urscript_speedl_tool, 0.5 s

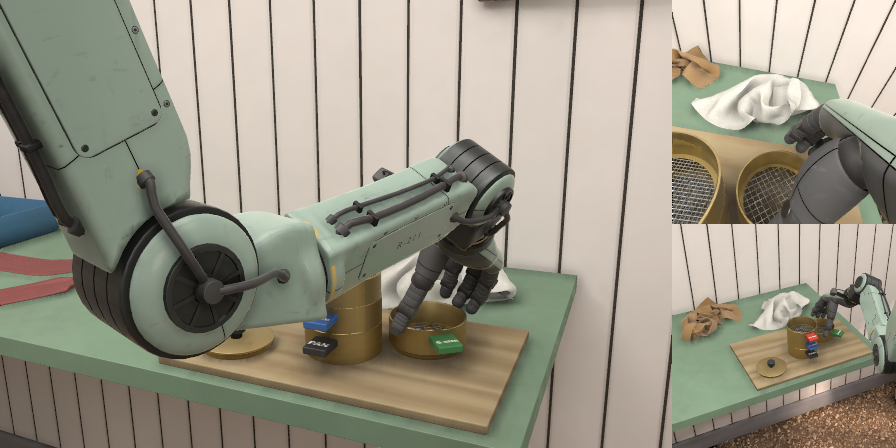R 116 329 823, -34 91 26, 60 0 80, 115, tips 20 -13 147, 27 125 149, 5 126 150, -16 126 146. Camera 397, -1 25 97, 100 2 0

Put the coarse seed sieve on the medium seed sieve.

speedl(in_tool([-0.015, 0.000, 0.033, 0.00, -0.01, 0.00]), a=5)
rq_move(0)
set_thumb([0.000, 0.000, 0.000])
set_index([0.000, 0.000, 0.000])
set_middle([0.000, 0.000, 0.000])
set_ring([0.000, 0.000, 0.000])
